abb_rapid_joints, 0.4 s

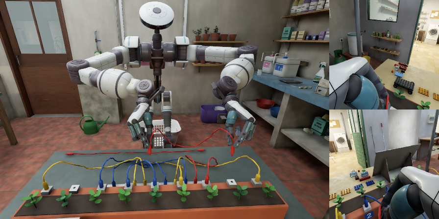R joints 103 33 -92 98 26 -74 132, 883 -49 221, 46 36 -81, 71 -70 10, 0, tips 20 49 154, 24 69 156, 8 55 89. L joints 114 49 -105 91 37 -50 124, 938 276 246, 46 -38 -80, -71 -70 -8, 0, tips 20 -47 153, 25 -69 156, 9 -54 89. Torso joints 481. Base. Camera 1457 -15 602, -92 5 -39, 5 100 0
T_ROB_R: MoveAbsJ [102.6,33.4,-92.2,97.9,26.3,-73.7,131.9], vmax, fine, tool0;
T_ROB_R: g_MoveTo 0.0;
T_ROB_R: Set_thumb [19.8,48.6,153.7];
T_ROB_R: Set_index [24.3,69.2,155.7];
T_ROB_R: Set_middle [8.3,54.7,89.0];
T_ROB_L: MoveAbsJ [114.0,49.2,-104.6,91.1,36.8,-50.1,123.6], vmax, fine, tool0;
T_ROB_L: g_MoveTo 0.0;
T_ROB_L: Set_thumb [19.9,-47.3,153.1];
T_ROB_L: Set_index [25.0,-68.9,155.6];
T_ROB_L: Set_middle [8.8,-54.5,89.1];
Set_torso [481.5];
Set_base [0.0,0.0,0.0];

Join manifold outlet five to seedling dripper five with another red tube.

T_ROB_R: MoveAbsJ [100.1,26.5,-91.9,82.0,36.5,-67.0,125.0], vmax, fine, tool0;
T_ROB_R: g_MoveTo 0.4;
T_ROB_R: Set_thumb [21.8,55.4,151.6];
T_ROB_R: Set_index [25.3,60.9,153.1];
T_ROB_R: Set_middle [8.4,54.7,89.1];
T_ROB_L: MoveAbsJ [113.3,39.9,-105.9,73.7,56.0,-47.1,109.0], vmax, fine, tool0;
T_ROB_L: Set_thumb [22.0,-54.2,151.2];
T_ROB_L: Set_index [26.0,-60.9,153.2];
T_ROB_L: Set_middle [8.8,-54.5,88.6];
Set_base [0.1,0.1,0.0];
